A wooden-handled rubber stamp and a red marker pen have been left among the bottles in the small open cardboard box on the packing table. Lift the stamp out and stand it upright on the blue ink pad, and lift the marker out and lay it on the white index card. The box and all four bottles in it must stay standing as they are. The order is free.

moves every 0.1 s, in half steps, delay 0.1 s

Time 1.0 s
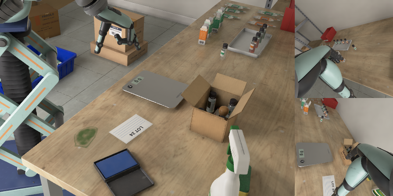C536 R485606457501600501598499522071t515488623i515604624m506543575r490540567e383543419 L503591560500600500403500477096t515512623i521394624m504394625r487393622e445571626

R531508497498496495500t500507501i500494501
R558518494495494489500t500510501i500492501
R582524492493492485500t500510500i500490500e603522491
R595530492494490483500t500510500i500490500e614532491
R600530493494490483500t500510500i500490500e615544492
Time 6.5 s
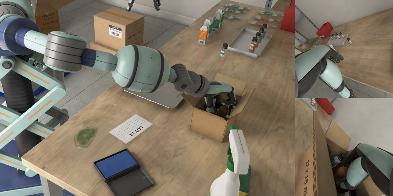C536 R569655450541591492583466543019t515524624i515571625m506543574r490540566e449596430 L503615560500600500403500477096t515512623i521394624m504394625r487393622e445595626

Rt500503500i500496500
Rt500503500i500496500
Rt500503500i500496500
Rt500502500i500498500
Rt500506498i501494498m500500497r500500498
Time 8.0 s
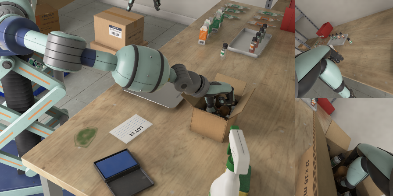C536 R569654450541591492583466543014t515527624i516567625m506544565r490541557e449596430 L503615560500600500403500477096t515512623i521394624m504394625r487393622e445595626

hold
hold
hold
R494478501
R494456501e515488519
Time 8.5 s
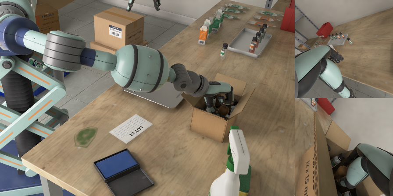C536 R569653450541591492583466543014t516527624i515567625m506544564r489542556e448596430 L503615560500600500403500477096t515512623i521394624m504394625r487393622e445595626

R492436501e513478520
R492420501
R491406500
R488400497498502501500
R470404487498504501500
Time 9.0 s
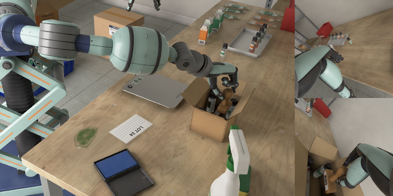C536 R568632450541591492583466543014t516527624i515567625m506544564r489542556e445587430 L503615560500600500403500477096t515512623i521394624m504394625r487393622e445595626

R450416476500508500500
R426444463500512500500
R411468452500514500500
R403490449500514500500e437522452
R401498450500514500500e439570442
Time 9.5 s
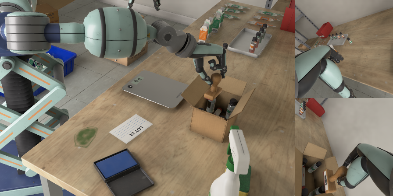C536 R550619440541590488587465535014t516527624i515567625m506544564r489542556e426584418 L503615560500600500403500477096t515512623i521394624m504394625r487393622e445595626

R404502451501514502500e447614445
R408500451501514502500e468636464
R414504455498514501500e482632484
R417508456498514501500e487620501
R417516456499514503500e490600511
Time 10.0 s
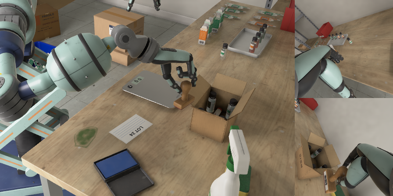C536 R527620427540590483591464523014t516527624i515567625m506544564r489542556e416627410 L503615560500600500403500477096t515512623i521394624m504394625r487393622e445595626

R413520453499514503500e481586515
R408538451499514503500e471584518
R412542454498514501500e462576519
R416550454499512503500
R418552453499512503500
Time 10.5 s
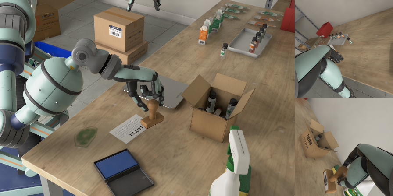C536 R504630415537590479593464511014t516527624i515567625m506544564r489542556e406653417 L503615560500600500403500477096t515512623i521394624m504394625r487393622e445595626

R421552456499512503500
R425550459499512503500
R437542467499510503500
R456530476
R474518485500504500500
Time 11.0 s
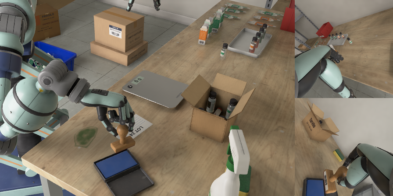C536 R487642406534590475594465503014t516527624i515567625m506544564r489542556e394668425 L503615560500600500403500477096t515512623i521394624m504394625r487393622e445595626

R488506492
hold
R497498499499500503500
hold
hold
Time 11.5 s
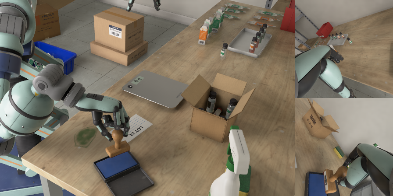C536 R486643405534591474594466502014t516527624i515567625m506544564r489542556e393668425 L503615560500600500403500477096t515512623i521394624m504394625r487393622e445595626

R495514498502498499500
R492530497502496499500
R491542495500494500500
R493542494
R494532496500496500500
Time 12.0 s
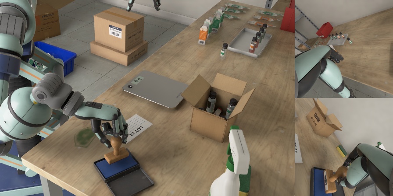C536 R485651404534591476594466505014t516527624i515567625m506544564r489542556e389673429 L503615560500600500403500477096t515512623i521394624m504394625r487393622e445595626

R497522497t501506499i501494499m500500499r500501500
Rt500502500i500498500
Rt500499500i500501500m500500501r500499500
Rm500500501r500499500
Rt500499500
R497500499t500499500i500501500
Rt500497500i500503500
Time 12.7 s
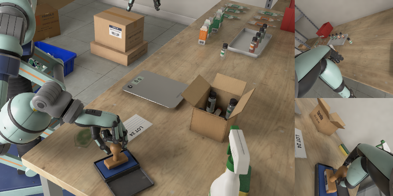C536 R485654404535591476594466506017t515525624i515569625m506544564r489542556e388674430 L503615560500600500403500477096t515512623i521394624m504394625r487393622e445595626

Rt500493500i500507500m500499503r500499503
Rt500493500m500500506r500499505
Rt500495500i500504500m500500506r501498506
Rm500500506r501499506
Rr500500505
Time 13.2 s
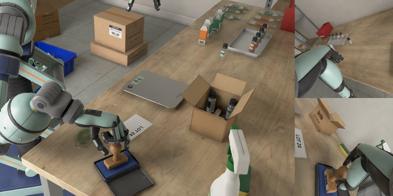C536 R485654404535591476594466506028t515518624i515576625m506544571r490540563e388674430 L503615560500600500403500477096t515512623i521394624m504394625r487393622e445595626

Rm500500503
hold
hold
R498494501 L497494499
R498484501e509480496 L497482499e503492497
R497468499e507464497 L495468498e503474497
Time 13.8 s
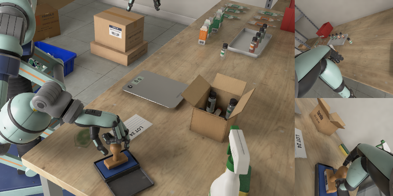C536 R485653404535591476594466506028t515517624i515576625m506544574r490540566e388673430 L503614560500600500403500477096t515512623i521394624m504394625r487393622e445594626

R497454499e509452496 L496452500e501462497
R496446500e514448492 L496446500e502460495
R497448499e512450492 L497450499e502462495
R497456499e511452495 L497456499e503466497
R497460499e509454496 L497458499e504466498
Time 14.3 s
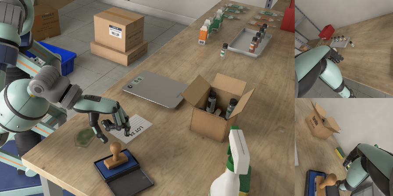C536 R485640404535591476594466506028t515517624i515576625m506544574r490540566e389660429 L503600560500600500403500477096t515512623i521394624m504394625r487393622e445581625

R497460499e509456496 L496458500e501466497
R497462499e509456496 L496462500e502468499
R497472499e505462502 L497472499e504476500
R497488499
hold
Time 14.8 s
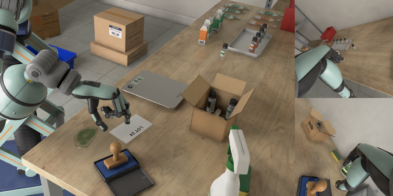C536 R485632404535591476594466506028t515517624i515576625m506544574r490540566e388651430 L503592560500600500403500477096t515512623i521394624m504394625r487393622e445572626

hold
hold
hold
R516496512501504502500t500502500i500498500
R541494528501510506500t500505500i500495500
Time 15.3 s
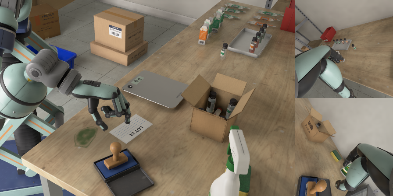C536 R485632404534591476594466506028t515517624i515576625m506544574r490540566e389651430 L503593560500600500403500477096t515512623i521394624m504394625r487393622e445573626

R568494544502516510500
R586494556504518514500t499500500i500499500
R595492561504520514500t500501500i500499500
R592492560504520514500t500503499i500496499 L496498500
R580492552505518511500t500501500i500499500
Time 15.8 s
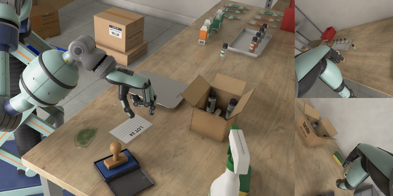C536 R509631419517595474597479488021t515522624i515571625m506544574r490540566e410638422 L503593560500600500403500477096t515512623i521394624m504394625r487393622e445573626

R570494543504516509500t500501500i500499500
R565496539504514509500t500498501i500501501
R562498536506514508500t500499500
R560498537506514508500t500501500
R564498539506514508500t500501500e608500570
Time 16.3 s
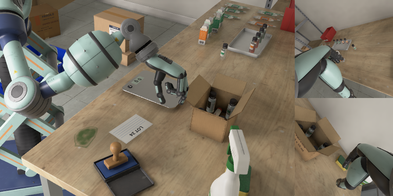C536 R526631429505597476596489474021t515521624i516571626m506544574r490540566e431624423 L503593560500600500403500477096t515512623i521394624m504394625r487393622e445573626

R577502549509516509500i499500499
R589506557509518509500
R594510559507520510500
R590516559507520510500
R580518552508518507500
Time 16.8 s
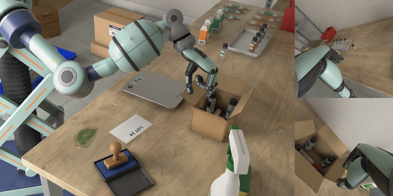C536 R548633443490598483590502457020t515522624i515571625m506544574r490540566e459620448 L503593560500600500403500477096t515512623i521394624m504394625r487393622e445573626

R569520546508516507500
R551520536507512506500
R535516528505508502500
R515510515503504501500
R501504506
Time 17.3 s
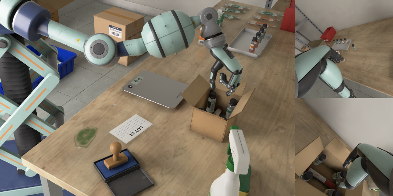C536 R564638453482598491584511447020t515522624i515571625m506544574r490540566e470610465 L503593560500600500403500477096t515512623i521394624m504394625r487393622e445573626

hold
hold
hold
hold
hold
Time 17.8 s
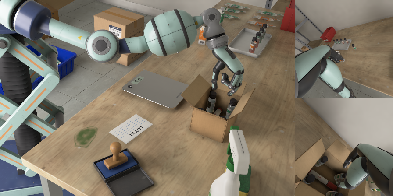C536 R564638454482598491584511447020t515522624i515571625m506544574r490540566e470610465 L503593560500600500403500477096t515512623i521394624m504394625r487393622e445573626

R493500499
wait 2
R489522500
R486546502503498501500
R484568503
R487576501
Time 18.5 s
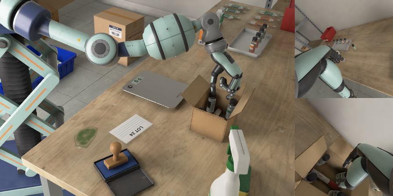C536 R563645454482598491585511448020t515522624i515571625m506544574r490540566e468616464 L503593560500600500403500477096t515512623i521394624m504394625r487393622e445573626

R489578500501500502500
R492574501
R494560501
R494544501t500501500i500499500
R494530501
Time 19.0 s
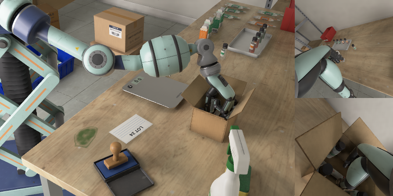C536 R562664454480598492584513448020t515522624i515571625m506544574r490540566e466623465 L503593560500600500403500477096t515512623i521394624m504394625r487393622e445573626

R492524501t500504499i501496499
R492512501t500501500i500500501
Rt500499500i500500501
Rt500503500i500498500
R491506500t500508499i501493499m500500497r500500497
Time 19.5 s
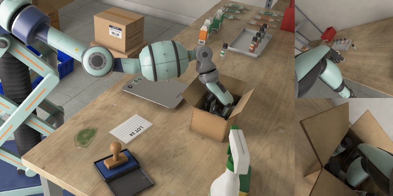C536 R563668454481598491584512448018t515524624i515570625m506544574r490540566e466624465 L503593560500600500403500477096t515512623i521394624m504394625r487393622e445573626

Rt501511498i502490498
Rt501509498i502489498m500500497r500500497
Rt500507498i501492498m500500497r500500497
Ri500494499m500500497
R491502500t500505499m500500497r500501497
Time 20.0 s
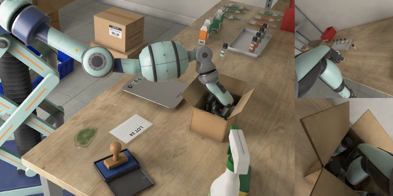C536 R563668454481598491584512448004t516534622i516562624m507544569r490540561e466624465 L503593560500600500403500477096t515512623i521394624m504394625r487393622e445573626

Rt501506499i501494499m500500497r500501497
Rt501507499i501493499m500500497
Ri501493498m500500497r500501498
Rt501508498i501492498m500500497r500501498
Rt501509498m500501498
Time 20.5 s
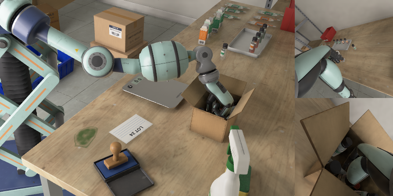C536 R563668454481598492584512448004t515534623i516561624m507544564r490542557e466624465 L503593560500600500403500477096t515512623i521394624m504394625r487393622e445573626

Ri501492498r500501499
R491498500
R491490500500500500500
R490470498
R492448497t500507498
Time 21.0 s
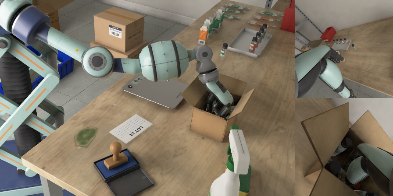C536 R562666454481598491585512448004t516535624i515561625m507545563r490543556e466624465 L503593560500600500403500477096t515512623i521394624m504394625r487393622e445573626

R494428501t500504499i501495499
R492416501t500503499i501496499m500500502r500499501
R491410500m500499503r500499502
R490410498r500499503
R474414496500502500500i500496499m500500502
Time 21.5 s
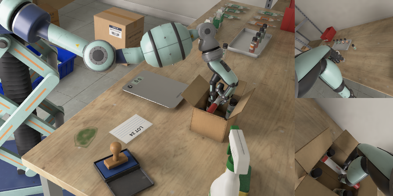C536 R562644454481598492585512448004t515534624i516562625m507544565r490542558e468615463 L503593560500600500403500477096t515512623i521394624m504394625r487393622e445573626

R454424494499504498500
R431452492498506496500
R412478489498506496500t501506498i501494498
R400496488499508498500t501507498i501493498m500500499r500500499
R391502487499510498500t501508498i501492498m500500498r500501498
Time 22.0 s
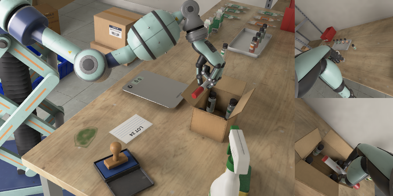C536 R541632451485598490582507443004t515534624i516561625m507544566r490542558e460623452 L503593560500600500403500477096t515512623i521394624m504394625r487393622e445573626

R387506487498510496500t501509498i501491498m500501497
R389512486498510496500t501510497i501490497r500501498e439516431
R391526485499508498500e428490412
R394542484497508499500t501511497i502489497e421480412
R402562487499508498500e422472423
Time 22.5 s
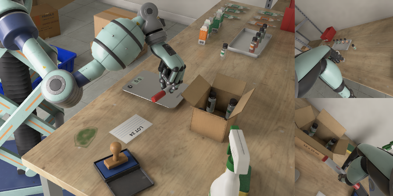C536 R516637448488599488578502437004t515535624i515561625m507545563r490543556e438627429 L503593560500600500403500477096t515512623i521394624m504394625r487393622e445573626

R414576488500508500500e426460432
R427582489500506500500e441454447
R439582490500504500500e457472469
R452570491500504500500e475498487
R465546491
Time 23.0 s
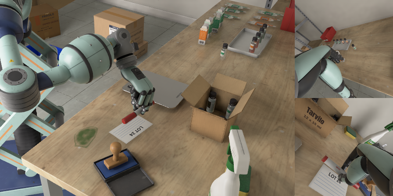C536 R499657446489599487575499433004t515535624i516561625m507545563r490543556e420614414 L503593560500600500403500477096t515512623i521394624m504394625r487393622e445573626

R477526493t501510497i501490497
R489508494t501506498i501494498
Rt500504499i500496499m500499501r500500501
Rt501504499m500499502r500499502
Rm500499503
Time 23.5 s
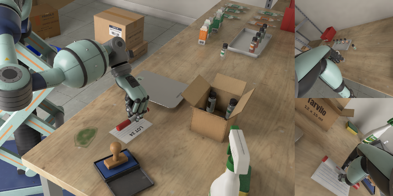C536 R497660446489598487574499433004t515534624i515561626m507544564r490543557e418613413 L503593560500600500403500477096t515512623i521394624m504394625r487393622e445573626

Rr500499502
R493498494
R492498493
hold
hold
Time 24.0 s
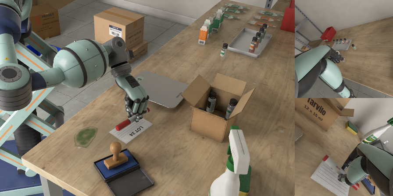C536 R497660446489598487574499433004t516534624i515562626m507544566r490542559e418613413 L503593560500600500403500477096t515512623i521394624m504394625r487393622e445573626

R489514496500496500500
R486526498500492500500
R488526497500494500500
R489520496t500503499i501496499
R491512495502498499500t500501500i500499500
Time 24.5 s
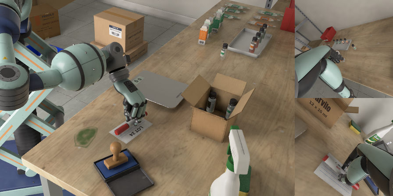C536 R495666446489598486577500436004t516534624i515562626m507544566r490542559e417613412 L503593560500600500403500477096t515512623i521394624m504394625r487393622e445573626

Rt500499500i500501500
hold
Rt500499500i500501500
Rt500499500
Rt500496500i500503500m500500502r500499502
